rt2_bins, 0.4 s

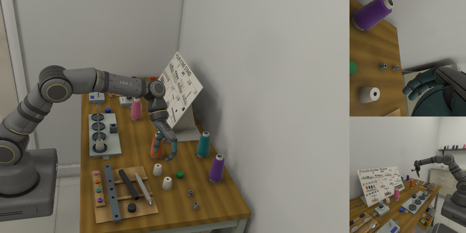R 543 -74 125, -27 -19 -94, 58 -81 -1, 45, tips 13 11 105, 18 68 105, 3 68 105. Base. Camera 314 -892 780, 26 82 -51, 97 -24 10

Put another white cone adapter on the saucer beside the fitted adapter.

0 139 116 90 126 131 115 113 128 128 128 128 128 128 128 128 128 128 128 128
